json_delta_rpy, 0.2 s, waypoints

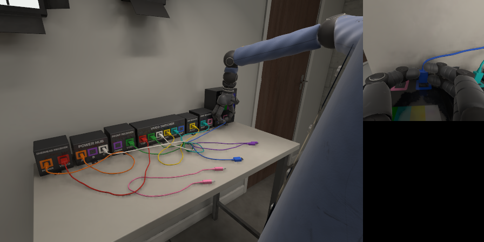R 829 -592 40, 8 4 -100, 8 100 4, 11, tips 0 -19 158, 15 9 159, -15 19 160. Base. Camera 82 250 423, 77 -55 -33, -58 -81 0

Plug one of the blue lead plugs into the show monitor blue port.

{"arm": {"position": {"x": 8.7, "y": -0.8, "z": 1.0}, "rotation": {"roll": 0.0, "pitch": -0.1, "yaw": 0.0}, "grip": 0.00, "thumb": {"thumb_x": 0.0, "thumb_y": 23.1, "thumb_z": -14.5}, "index": {"index_x": 0.0, "index_y": -19.1, "index_z": -11.5}, "middle": {"middle_x": 0.0, "middle_y": -20.5, "middle_z": -11.5}}, "base": {"forward": 0.2, "left": 0.0, "turn_left": 0.0}}
